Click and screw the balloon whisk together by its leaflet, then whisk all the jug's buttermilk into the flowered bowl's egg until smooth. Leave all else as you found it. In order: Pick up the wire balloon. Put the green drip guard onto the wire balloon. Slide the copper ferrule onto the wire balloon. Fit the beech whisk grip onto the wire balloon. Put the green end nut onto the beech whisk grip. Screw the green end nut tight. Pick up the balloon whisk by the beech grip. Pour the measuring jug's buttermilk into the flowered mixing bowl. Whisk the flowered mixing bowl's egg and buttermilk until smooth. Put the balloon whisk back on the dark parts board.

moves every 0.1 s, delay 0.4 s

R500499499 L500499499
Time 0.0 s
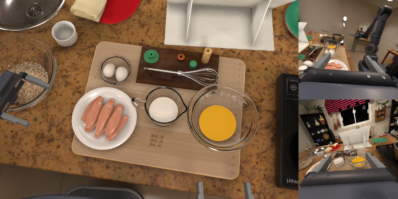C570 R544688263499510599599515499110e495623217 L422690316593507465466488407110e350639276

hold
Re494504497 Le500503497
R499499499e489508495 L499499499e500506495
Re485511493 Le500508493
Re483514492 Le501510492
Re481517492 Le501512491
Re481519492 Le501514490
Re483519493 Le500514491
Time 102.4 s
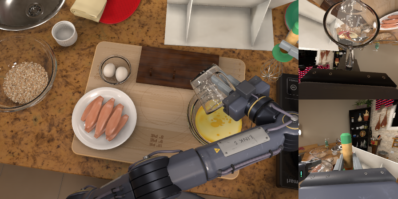C570 R585664350425508565565499576026e599654239 L542680333446543572420501440014e499656264

L482505508488495489500
L482505506488495488500
L482504505488494488500
L482504503489493488500
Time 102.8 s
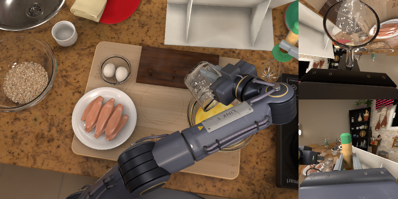C570 R585664350425508565565499576026e599654239 L534682339451566556425501434014e493654271

L482505501489493488500
L483505499489493488500
L484505498490493487500
L485505497490493486500
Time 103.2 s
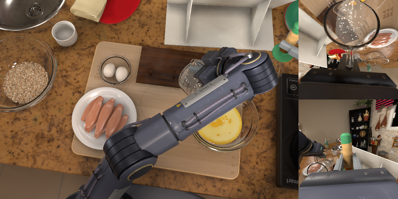C570 R585664350425508565565499576026e599654239 L527685342459581541431501428014e485653278

L486505495490494486500
L487505494490494486500
L487506493491493486500
L486507492491493486500
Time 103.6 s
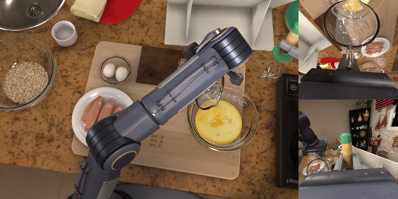C570 R585664350425508565565499576026e599654239 L520689342474594521440501420014e475651282

L484510492491493485500
L483512491492493485500
L481514490492493484500
R498498498 L480516490493494484500
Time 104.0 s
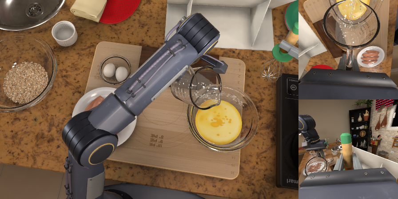C570 R585664350425508565565499576026e599654239 L514692339493600505449501414014e463648283

R493500493 L477518491493494484500
R486501487 L476519490493493484500
R479502480 L478519489494493484500
R473504474 L480520489494494484500
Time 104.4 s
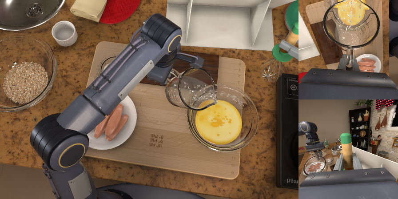C570 R585664350425508565565499576026e599654239 L508699336513599496457501410014e447645279

R469505470 L481523489493494484500
R468505469 L483526490494493484500
R467505468 L488535491495495487500
R468505468 L492541493497497492500
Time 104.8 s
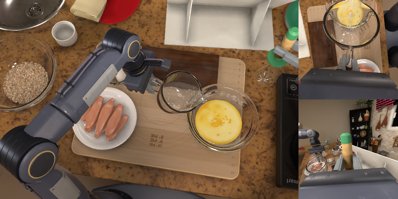C570 R578665343425507565566499575026e591648232 L499708332536593489467502406014e434644272

R472505471 L496538497498499496500
R475505474e464493488 L498532498
R482503482e474496493 L499521499
R488501488e484498496 L500513499
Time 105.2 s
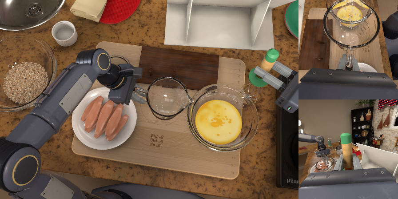C570 R564667330425507566566499575026e573641222 L493723328555583486475500403014e429645272

R495500494e494500498 L500504499
L500499499
hold
hold
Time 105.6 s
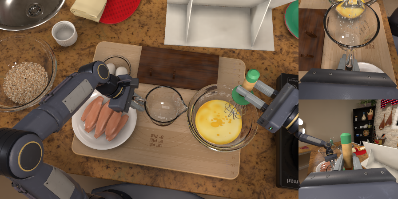C570 R555669321425507566566499575026e561639218 L492736328556582486476499403014e430647277

hold
hold
hold
L501501498501500501532
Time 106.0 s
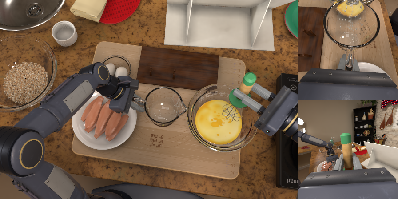C570 R554670320425507565565499576026e561639218 L492737328556581486476500403014e430647277

hold
L500501499
hold
L500500499500500500500
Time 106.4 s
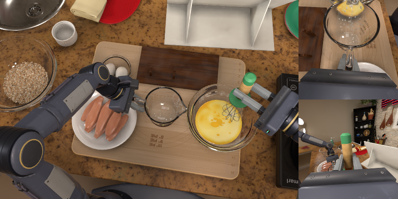C570 R554670320425507565565499576026e561639218 L492737328556582486476500403014e430647276

R499498498
hold
hold
hold
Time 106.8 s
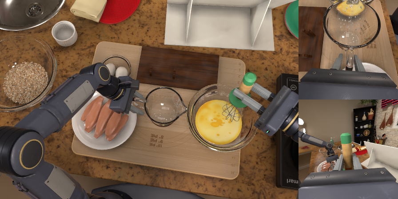C570 R554670320425507565565499576026e561639218 L492737328556582486476500403045e430647277

hold
hold
L501499499
hold
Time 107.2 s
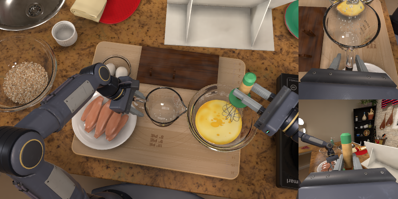C570 R554669320425507565565499576026e560639218 L492737328556582486476500403046e430647277

hold
R499502499 L499498500
R496513499500500501500 L495493500
R493526500 L490485501
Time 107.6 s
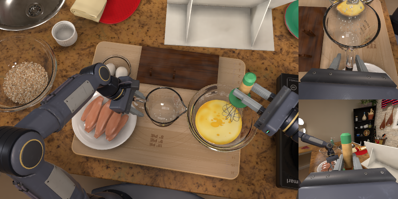C570 R554669320425507565565499576026e560639218 L493737328556582486476500403046e430647277

R491538500 L483476503
R490543500 L480469504500500500503
R490538500500500500500 L481463504500499499500
R489527499 L486458502499498498508
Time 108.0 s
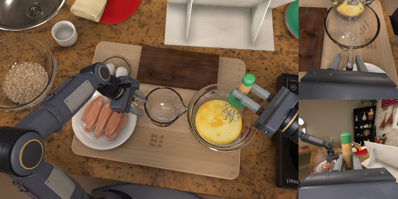C570 R553674320424507565565500576026e563640219 L491735328556582486476500403046e430647275

R472513494 L499457497499497495500
R464504489 L511457493499497493508
R512500485 L520459491498496491500
R563499490 L526462490498496491506
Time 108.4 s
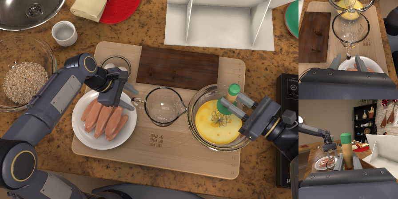C570 R548692321424506565565500576026e573642222 L483718330557581487478500403054e427645268

R533500524 L528466490498496492500
R474500550 L524470491499496493500
R462498509 L514481494499497494500
R486498447e438483473 L507488496
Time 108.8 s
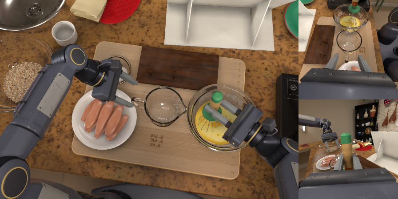C570 R552693316425507565566500576026e571641222 L490701327567573489483500401068e426644261

R510498446e444486481 L503491494500499498500
R533499506 L501496497500500499503
R542499550
R490499533 L503501502500500500500
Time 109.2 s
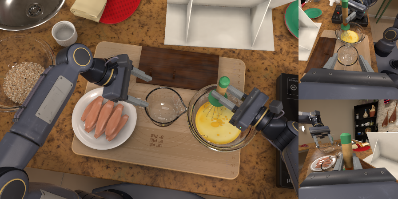C570 R545693322424507565565500576026e569641220 L498692325573568490488499401068e425643258

R440498495
R479498464
R546499461
R539500507 L503500500
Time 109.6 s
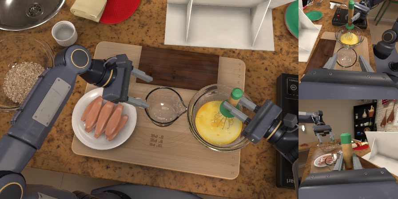C570 R555693326424506565565500576026e581644226 L499691325574567491488499401068e425643258

R494500558
R470499532
R471499466
R484498439
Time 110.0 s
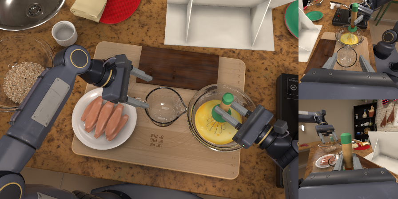C570 R554693315425507566566500575026e574642223 L498691324574567491488500401071e425643258

R528497483
R554499531
R502501539
R446499516
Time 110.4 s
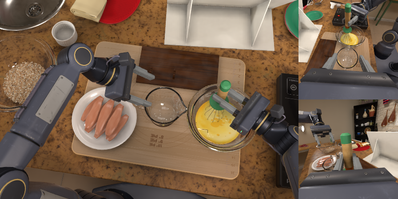C570 R543693318425507566566500575026e566640219 L499691324574567491488500401071e425643258

R475498469
R532499449e464491481
R535499503e518505509
R508500559e558517533
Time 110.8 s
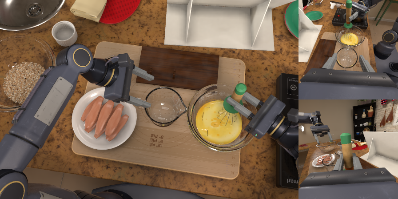C570 R548693326424506564565500576026e578643225 L500691325574567491488500401071e425643258

R472500524
R455498460
R498497458
R556498496
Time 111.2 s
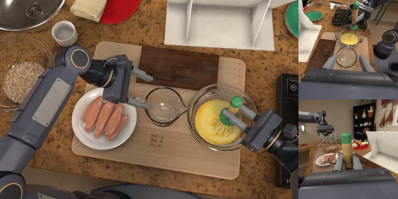C570 R553693322424507565565500576026e581644227 L499690324574567491488500401071e425643258

R528501532
R463502542
R460499492
R504499440
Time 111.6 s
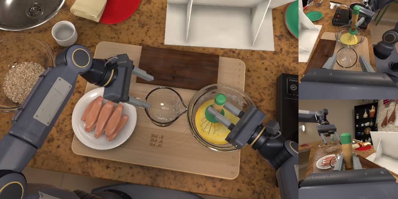C570 R548693316425507566566499575026e573642222 L498690323574567491488500401071e425643258

R531497474
R531499547
R496501545
R447500490
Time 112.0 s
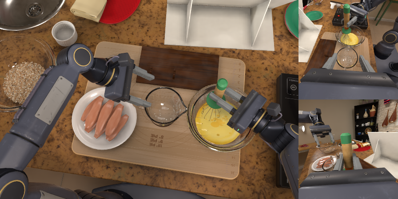C570 R545693319425507565566500575026e569641218 L499691325574567491488500401071e425643258

R472497460
R543498468
R544500511
R485502552
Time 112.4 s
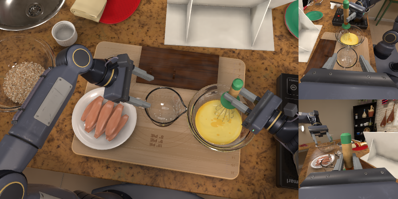C570 R544693324424506565565501576026e576642223 L500691325574567491488499401071e425643258

R460500521
R478499452
R511497447
R538498511
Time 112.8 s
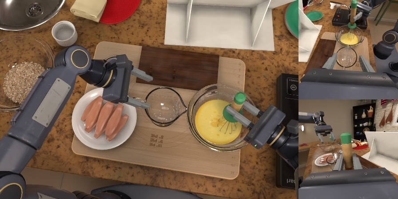C570 R553693322424507565565500576026e580644226 L499691324574567491488500401071e425643258

R532501549
R471501526500499501500
R445498486
R502498458
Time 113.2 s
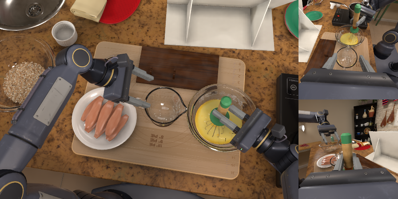C570 R548692314425507566566499575026e574642222 L498690323574567491488500401071e425643258

R548499473
R521501531
R480501553
R464499498
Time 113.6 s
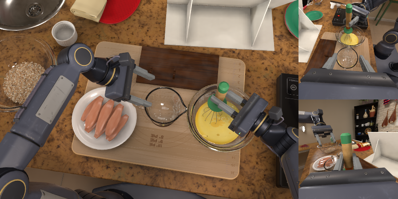C570 R546693317425506566566500575026e572641219 L498691324574567491488500401071e425643258

R474498443
R520497470
R554498524
R510502541
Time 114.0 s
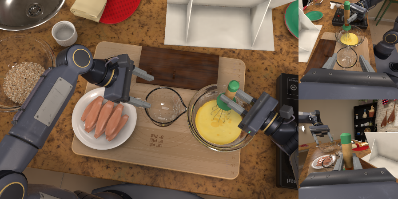C570 R547694328424506564564500577026e578643224 L499691325574567491488500401071e425643258

R447501520
R471498473
R529498446
R536499497
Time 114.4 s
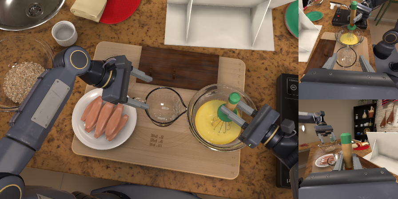C570 R556693323425506565565500576026e579643226 L499691324574567491488500401071e425643258

R509500557
R471500526
R454499461
R499497460
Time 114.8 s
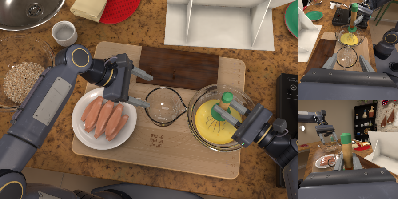C570 R552693314425506566566500575026e574642221 L498690324574567491488500401071e425643258

R554498498
R554502513
R521502507
hold
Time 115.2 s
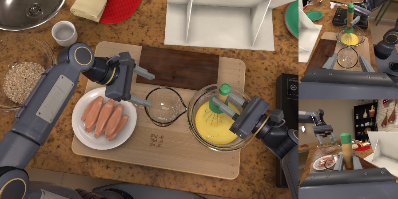C570 R544692316425506566566499575026e571641218 L498690324574567491488500401071e425643258

hold
hold
hold
hold
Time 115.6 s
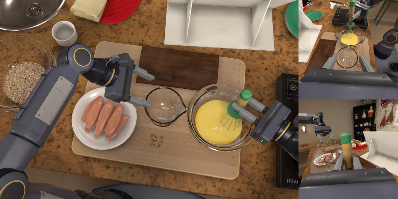C570 R558693319424506565565500576026e577643223 L499691325574567491488500401071e425643258

R500499499
hold
hold
hold
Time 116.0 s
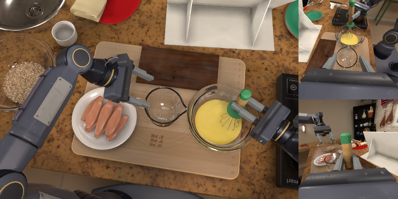C570 R558693319424506565565500576026e577643224 L499691325574567491488500401071e425643258

hold
hold
hold
hold
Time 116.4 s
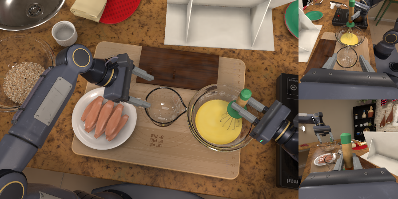C570 R558693319424506565565500576026e577643224 L499691325574567491488500401071e425643258

hold
hold
hold
hold
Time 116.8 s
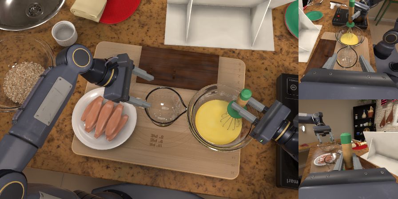C570 R558693319424506565565500576026e577643224 L499691325574567491488500401071e425643258

hold
hold
hold
hold
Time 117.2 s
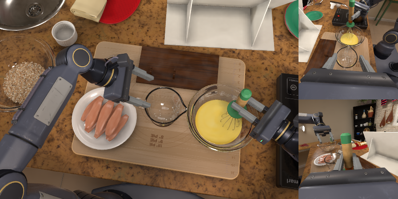C570 R558693319424506565565500576026e577643224 L499691325574567491488500401071e425643258

hold
hold
hold
hold
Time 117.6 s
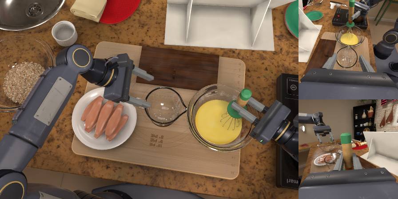C570 R558693319424506565565500576026e577643224 L499691325574567491488500401071e425643258

hold
hold
hold
hold
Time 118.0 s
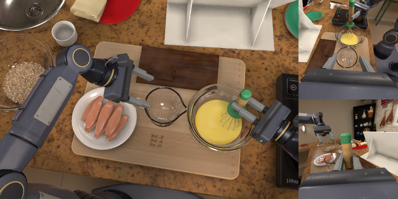C570 R558693319424506565565500576026e577643224 L499691325574567491488500401071e425643258

hold
hold
hold
hold
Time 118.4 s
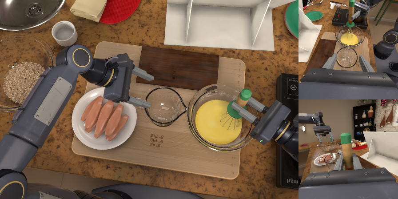C570 R558693319424506565565500576026e577643224 L499691325574567491488500401071e425643258

hold
hold
hold
hold
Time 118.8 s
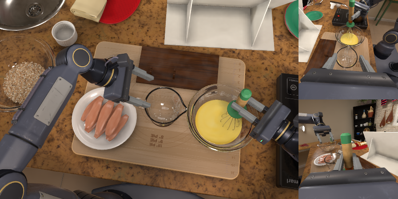C570 R558693319424506565565500576026e577643224 L499691325574567491488500401071e425643258

hold
hold
hold
hold
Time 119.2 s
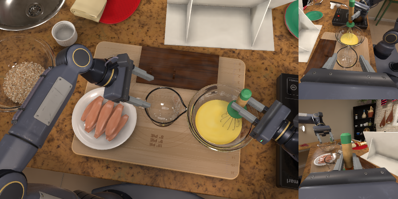C570 R558693319424506565565500576026e577643224 L499691325574567491488500401071e425643258

hold
hold
hold
hold
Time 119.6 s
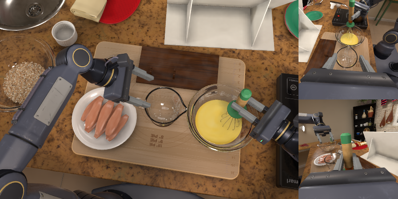C570 R558693319424506565565500576026e577643224 L499691325574567491488500401071e425643258

hold
hold
hold
hold
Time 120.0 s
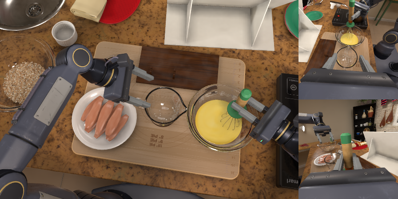C570 R558693319424506565565500576026e577643224 L499691325574567491488500401071e425643258

hold
hold
hold
hold
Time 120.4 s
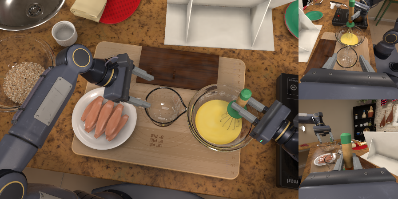C570 R558693319424506565565500576026e577643224 L499691325574567491488500401071e425643258

hold
hold
hold
hold
